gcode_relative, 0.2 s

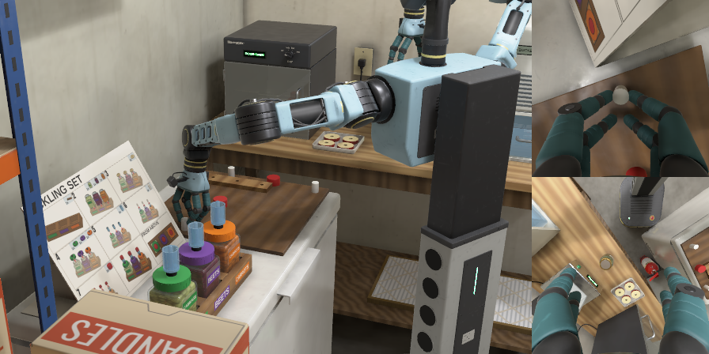R 348 -218 358, 0 0 -100, 0 100 0, 112, tips 19 -66 131, 19 66 131, -19 66 131, -19 -66 131. L 350 551 40, -5 17 -99, 96 26 0, 16, tips 19 16 131, 19 -16 131, -19 -12 130, -19 12 130. Base. Camera -1202 1355 905, 76 -51 -40, -56 -83 0

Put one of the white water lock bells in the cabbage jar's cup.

T2 G91 G1 X-0.2 Y-0.6 Z5.6 A0.0 B0.0 C0.0 S1.0
